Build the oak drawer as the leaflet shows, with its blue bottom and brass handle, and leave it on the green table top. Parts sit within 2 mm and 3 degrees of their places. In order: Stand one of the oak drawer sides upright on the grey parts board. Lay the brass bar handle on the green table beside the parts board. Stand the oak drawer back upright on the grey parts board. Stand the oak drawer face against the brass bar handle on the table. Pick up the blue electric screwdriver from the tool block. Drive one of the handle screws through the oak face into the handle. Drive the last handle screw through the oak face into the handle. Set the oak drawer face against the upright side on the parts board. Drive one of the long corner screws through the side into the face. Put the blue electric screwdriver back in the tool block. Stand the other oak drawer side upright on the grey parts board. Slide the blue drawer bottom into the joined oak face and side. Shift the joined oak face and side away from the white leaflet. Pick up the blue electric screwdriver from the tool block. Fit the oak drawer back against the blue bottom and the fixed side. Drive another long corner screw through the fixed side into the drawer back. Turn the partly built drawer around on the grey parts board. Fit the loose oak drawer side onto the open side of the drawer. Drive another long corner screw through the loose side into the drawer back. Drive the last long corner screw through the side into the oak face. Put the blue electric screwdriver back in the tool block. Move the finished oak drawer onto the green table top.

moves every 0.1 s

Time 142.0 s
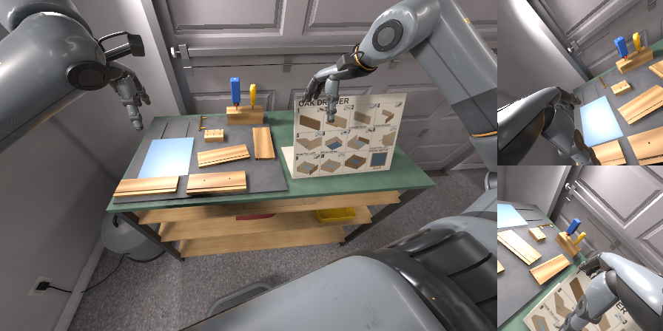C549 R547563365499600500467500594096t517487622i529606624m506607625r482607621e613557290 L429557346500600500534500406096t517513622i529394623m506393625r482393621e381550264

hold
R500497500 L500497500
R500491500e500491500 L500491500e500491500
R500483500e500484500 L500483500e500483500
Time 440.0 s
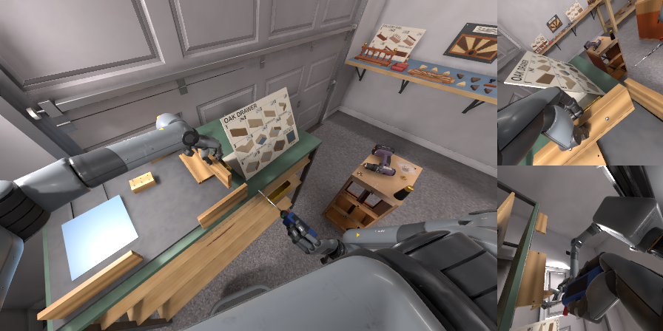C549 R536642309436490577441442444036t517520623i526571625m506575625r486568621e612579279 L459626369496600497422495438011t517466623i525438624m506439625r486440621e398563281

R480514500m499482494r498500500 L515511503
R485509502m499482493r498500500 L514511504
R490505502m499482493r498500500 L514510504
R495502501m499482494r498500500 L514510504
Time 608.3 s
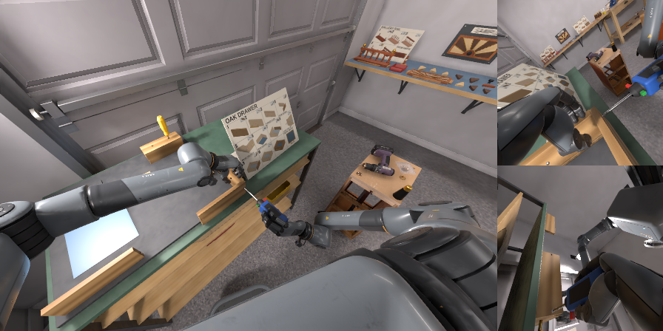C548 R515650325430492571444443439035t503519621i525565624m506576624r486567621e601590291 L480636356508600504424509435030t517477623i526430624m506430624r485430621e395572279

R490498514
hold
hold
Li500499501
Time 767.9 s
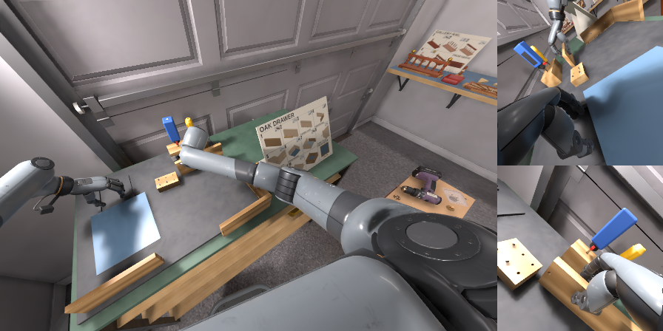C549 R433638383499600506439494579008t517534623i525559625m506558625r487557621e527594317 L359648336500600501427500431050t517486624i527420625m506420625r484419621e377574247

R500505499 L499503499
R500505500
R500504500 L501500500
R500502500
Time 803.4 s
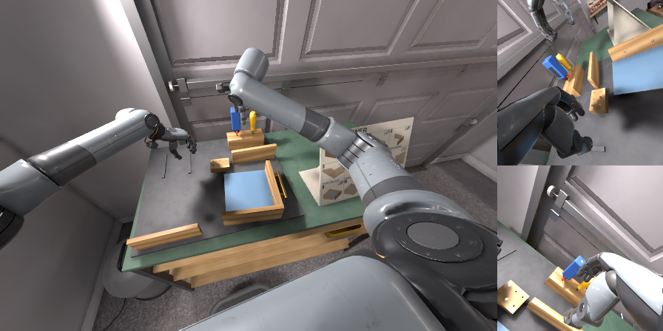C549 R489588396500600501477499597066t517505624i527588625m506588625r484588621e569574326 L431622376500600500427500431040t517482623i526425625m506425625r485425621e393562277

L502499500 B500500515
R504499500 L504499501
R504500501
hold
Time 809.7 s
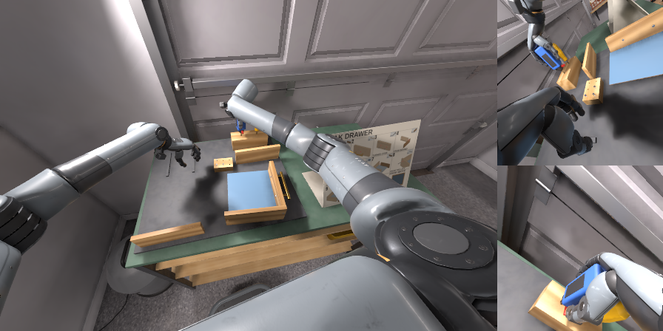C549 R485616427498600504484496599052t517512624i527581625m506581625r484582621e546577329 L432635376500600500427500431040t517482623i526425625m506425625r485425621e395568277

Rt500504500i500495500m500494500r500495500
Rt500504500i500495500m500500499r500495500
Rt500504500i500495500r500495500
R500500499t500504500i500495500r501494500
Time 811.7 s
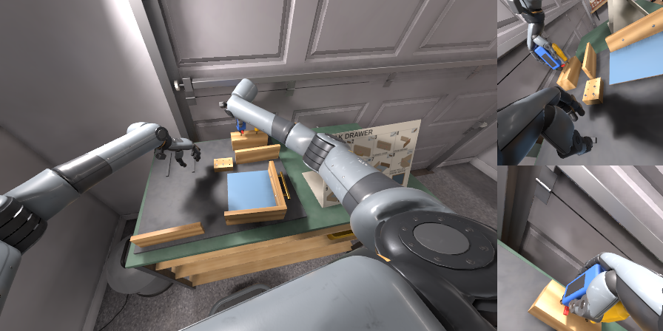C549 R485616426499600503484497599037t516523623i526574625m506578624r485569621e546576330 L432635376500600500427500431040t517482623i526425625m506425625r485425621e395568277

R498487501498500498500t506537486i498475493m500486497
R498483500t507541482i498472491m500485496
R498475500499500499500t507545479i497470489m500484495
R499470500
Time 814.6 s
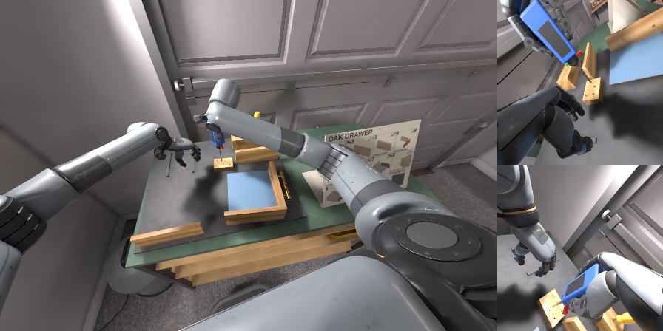C549 R465603383500600500448500585036t518523623i526574625m506578624r485569621e556582326 L432635376500600500427500431040t517482623i526425625m506425625r485425621e395568277

R502508500
R502508500
R501507499
R500505499
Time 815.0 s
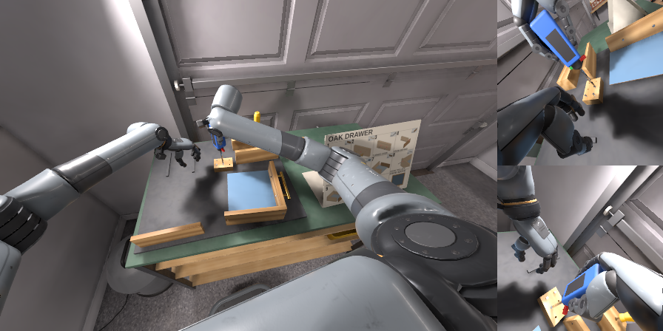C549 R465607383500600500448500585036t518523623i526574625m506578624r485569621e557584325 L432635376500600500427500431040t517482623i526425625m506425625r485425621e395568277

R500504499
R500503500t506544479
hold
hold
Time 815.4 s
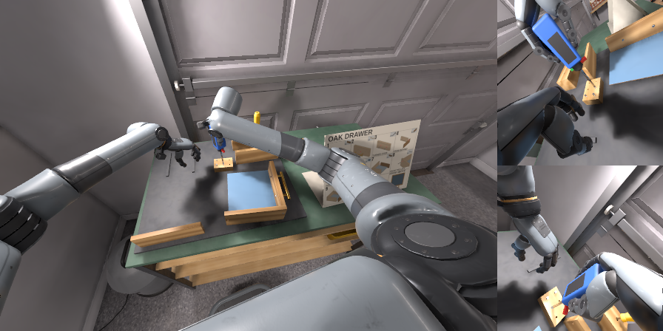C549 R465608383500600500448500585036t518523623i526574625m506578624r485569621e557584325 L432635376500600500427500431040t517482623i526425625m506425625r485425621e395568277

R499501499
hold
R501501499
R502501499
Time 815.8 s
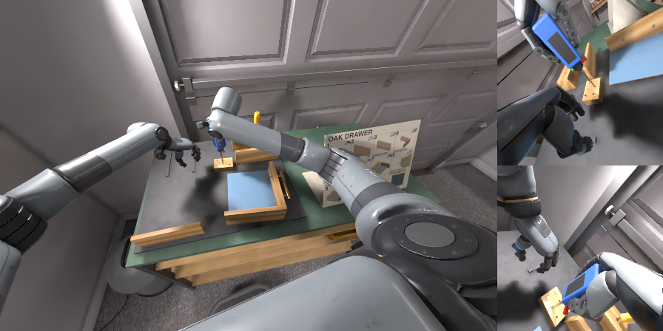C549 R465608383500600500448500585036t517523623i526574625m506578624r485569621e557584325 L432635376500600500427500431040t517482623i526425625m506425625r485425621e395568277

R502501500
R501501502
R500501502
R499501500
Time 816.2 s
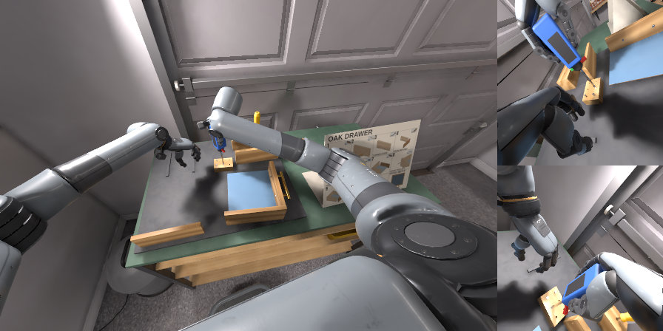C549 R465608384500600500448500585036t517523623i526574625m506578624r485569621e557584325 L432635376500600500427500431040t517482623i526425625m506425625r485425621e395568277

hold
hold
hold
hold
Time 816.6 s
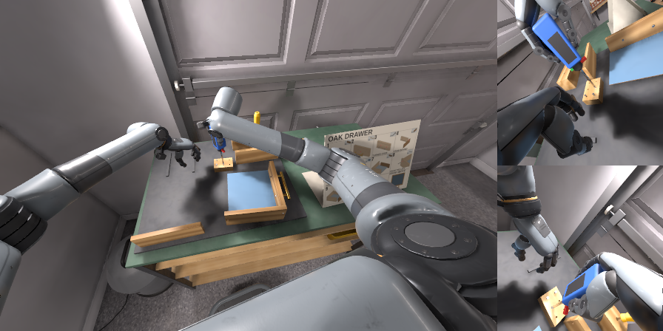C549 R465608383500600500448500585036t517523623i526574625m506578624r485569621e557584325 L432635376500600500427500431040t517482623i526425625m506425625r485425621e395568277

Rt506544480
hold
hold
hold
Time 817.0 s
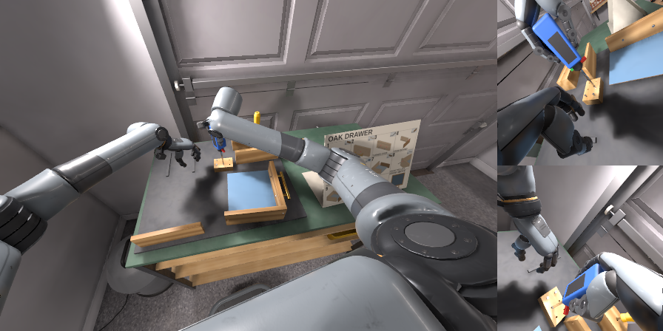C549 R465608383500600500448500585036t516523623i526574625m506578624r485569621e557584325 L432635376500600500427500431040t517482623i526425625m506425625r485425621e395568277

hold
hold
hold
R500502500
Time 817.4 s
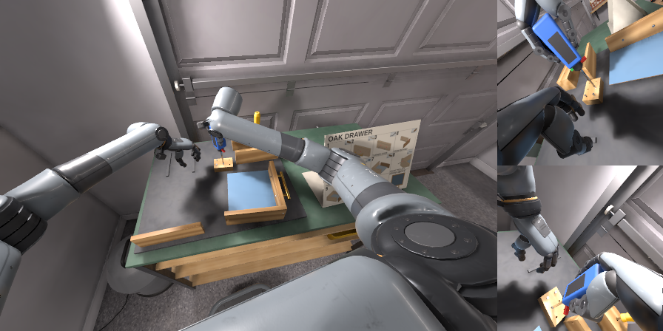C549 R465608383500600500448500585036t516523623i526574625m506578624r485569621e557584325 L432635376500600500427500431040t517482623i526425625m506425625r485425621e395568277

hold
R500503500
hold
hold
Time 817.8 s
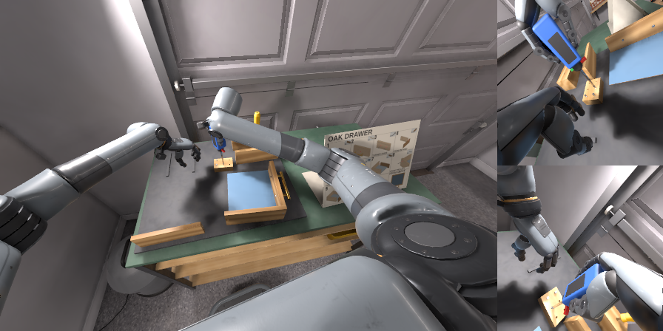C549 R465608384500600500448500585036t516523623i526574625m506578624r485569621e557584325 L432634376500600500427500431040t517482623i526425625m506425625r485425621e395568278

hold
R501501500
R501498500
R500492500
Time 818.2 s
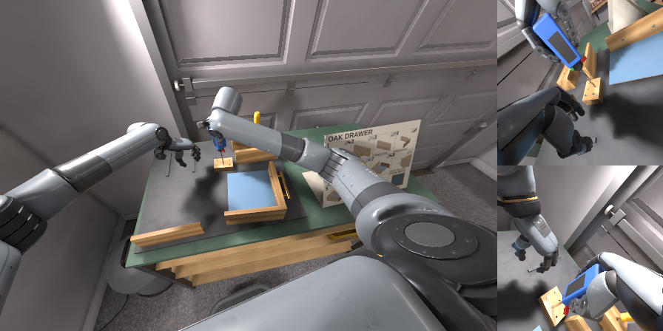C549 R465608383500600500448500585036t516523623i526574625m506578624r485569621e557584325 L432635376500600500427500431040t517482623i526425625m506425625r485425621e395568277

R500485500
R500476499
R500470498e499487506
R500468497e499485507
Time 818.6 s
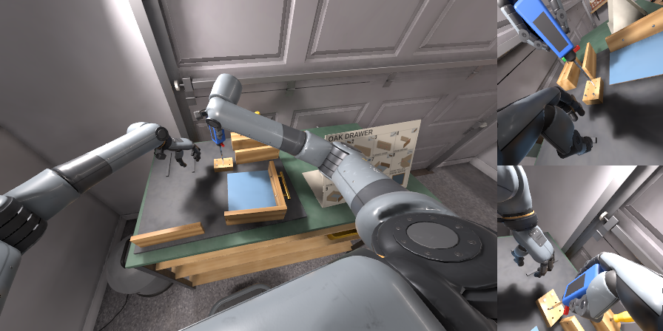C549 R465598383500600500448500585036t516523623i526574625m506578624r485569621e557581327 L432635376500600500427500431040t517482623i526425625m506425625r485425621e395568277

R501471495
R500481496
hold
hold
hold
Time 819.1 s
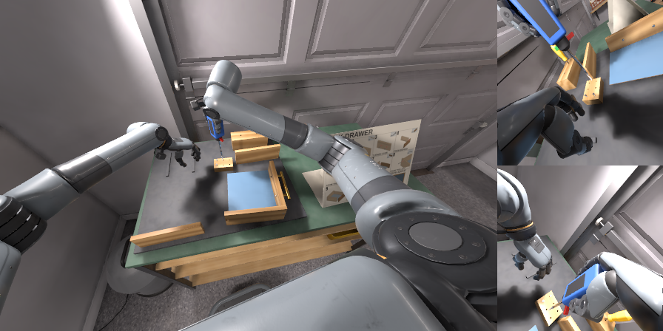C549 R465592382500600500448500585036t516523623i526574625m506578624r485569621e556578328 L432634376500600500427500431040t517482623i526425625m506425625r485425621e395568277

hold
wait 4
R501485500 L500486499
R501472500 L500473499
R500470499 L500466500
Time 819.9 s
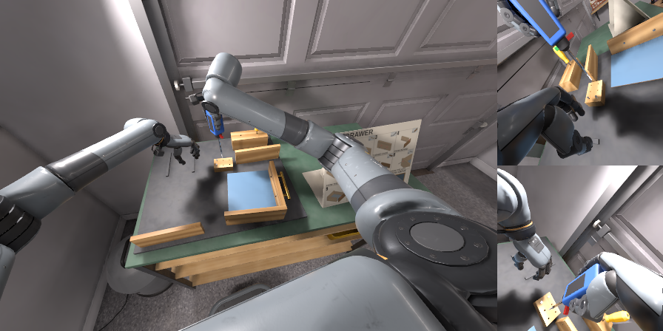C549 R466587382500600500448500585036t516523623i526574625m506578624r485569621e555575329 L432629376500600500427500431040t517482623i526425625m506425625r485425621e393566276

R500476498 L500469499
R500487499 L500481499
L500493500
hold
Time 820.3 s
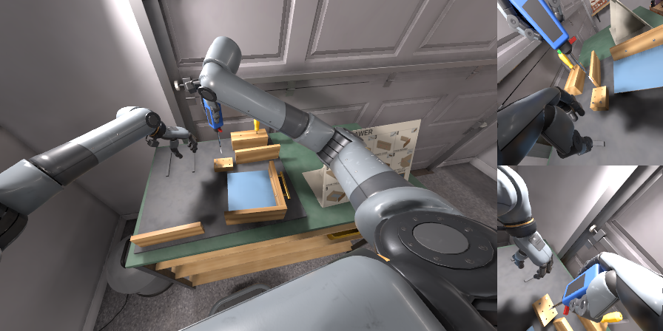C549 R465581382500600500448500585036t516523623i526574625m506578624r485569621e554573330 L432621376500600500427500431040t517482623i526425625m506425625r485425621e392562276

hold
R500498499 L500500499 B500500499
B500500489
B500500472
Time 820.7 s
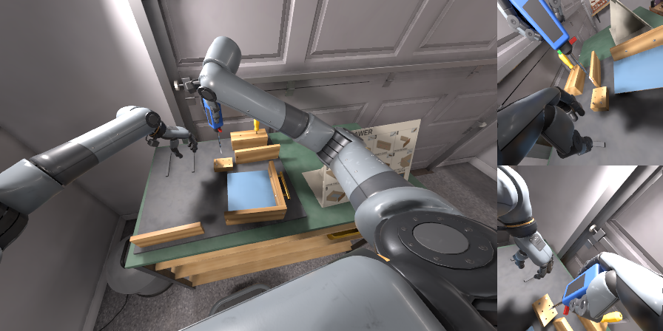C549 R465581382500600500448500585036t516523623i526574625m506578624r485569621e554573330 L432621376500600500427500431040t517482623i526425625m506425625r485425621e392562276

R502499500 L502500500 B500500455
R505499501 B500500451
L504499501 B500500460
B500500480
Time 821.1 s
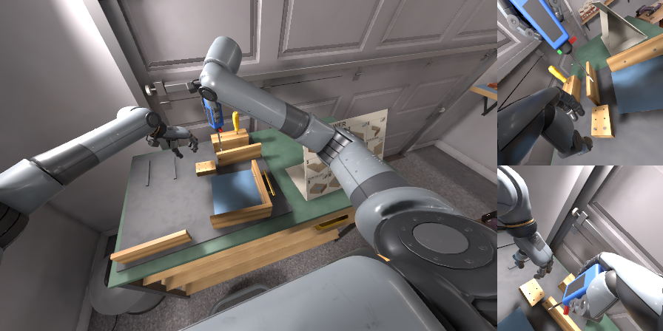C549 R466581382500600500448500585036t516523623i526574625m506578624r485569621e553573330 L432621376500600500427500431040t517482623i526425625m506425625r485425621e391562276

R496498497 B493500497
R493498497 L494500497 B480500504
B464500503
B453500501
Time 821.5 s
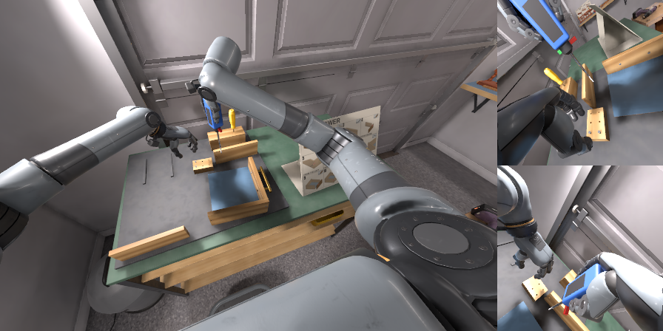C549 R466582381501600499448501585036t516523623i526574625m506578624r485569621e556573327 L433622375501600499427500431040t517482623i526425625m506425625r485425621e394562273

B447500500
B449500500
B456500500
B469500500
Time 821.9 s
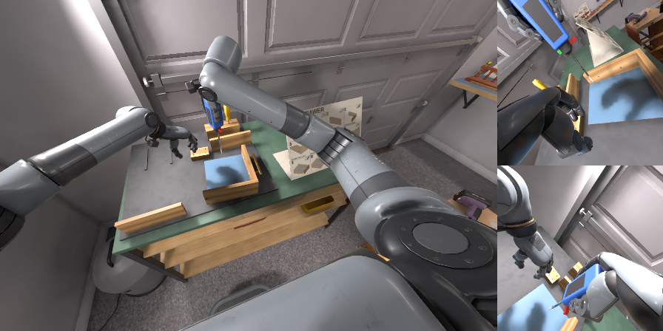C548 R465579382500600501448499585036t516523623i526574625m506578624r485569621e553573333 L431619377500600501427500431040t517482623i526425625m506425625r485425621e390562279

B486500500
Rt508544480m500483495
hold
hold
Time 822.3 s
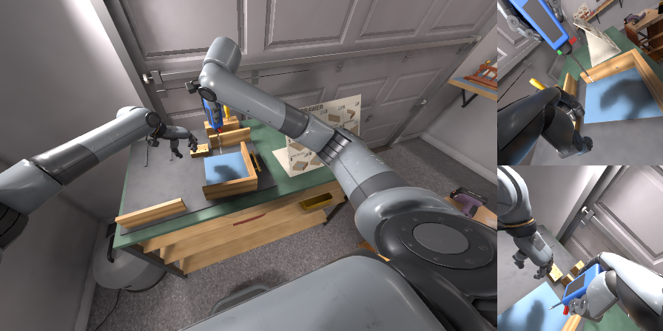C549 R466582381500600499448501585036t517523623i526574625m506578624r485569621e555572328 L432622376500600499427500431040t517482623i526425625m506425625r485425621e393562274

hold
hold
hold
hold
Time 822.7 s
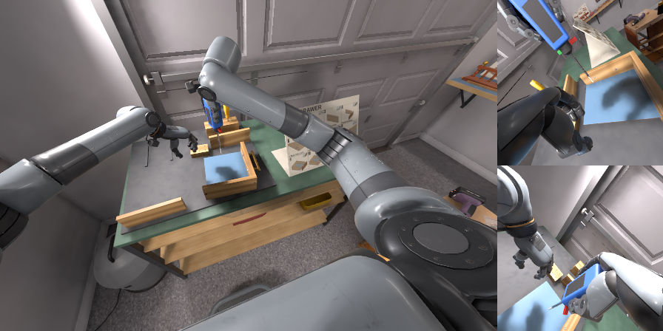C548 R465580382500600500448500585036t517523623i526574625m506578624r485569621e554573331 L432620377500600500427500431040t517482623i526425625m506425625r485425621e392563277

hold
hold
R503498495504501501500 L499498493500497500500
R505500494509502501500 L496499489500494500500
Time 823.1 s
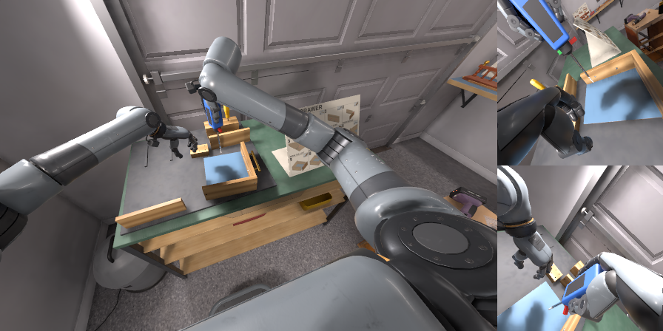C549 R466581382500600502448498586036t517523623i526574625m506578624r485569621e555573330 L432621376500600500429500430040t517482623i526425625m506425625r485425621e391562275

R507504492515504501500 L492502483500490500500
R509506489520505501500 L489503477500486500500
R510508484523505501500 L487503471500483500500
R510508481525504501500 L487502468500481500500
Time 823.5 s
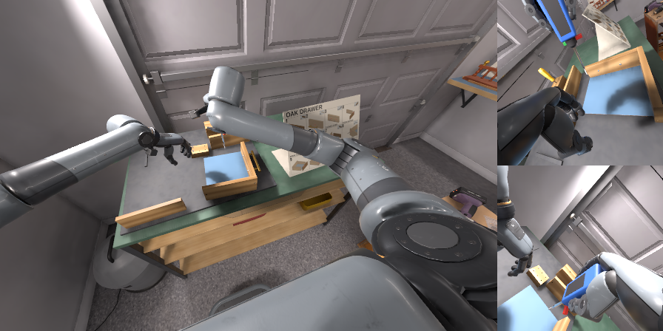C549 R469583378499596529455474585036t517523623i526574625m506578624r485569621e563579326 L427622366500600500443500418040t517482623i526425625m506425625r485425621e382561265

R510509478525503500500 L487503467500480500500
R509510476525502500500 L486504467500480500500
R508512474524502499500 L485504466500479499500
R506513472524501498500 L484504465500478499500
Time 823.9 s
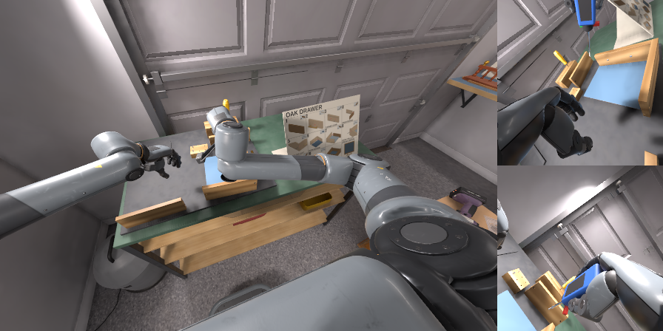C549 R473588369501579562458444572036t518523623i526574625m506577624r485569621e571586320 L421623352500600500471500404040t517482623i526425625m506425625r485425621e374560250

R505513469523500497500e510509490 L484504463500477500500
R505514466523499496500e508508491 L483504461500475500500
R505515463524498496500e506509491 L482504459500474500500
R505517460523497496500e504511491 L482505459499474500500
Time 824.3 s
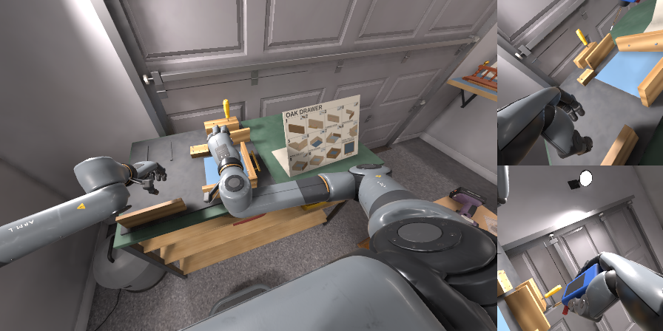C549 R475593358502557582455427552036t518523623i526574625m506577624r485569621e575590315 L415625338500600501502501400040t517482623i526425625m506425625r485425621e371560234

R503519457523496495500e501511492 L484508463499477500500
R502521455523496494500e498512493 L486510470500481500500
R501523451523495493500t505544480e495512493 L490511480500487500500
R501524449522494492500e494513493 L495510489499493500500
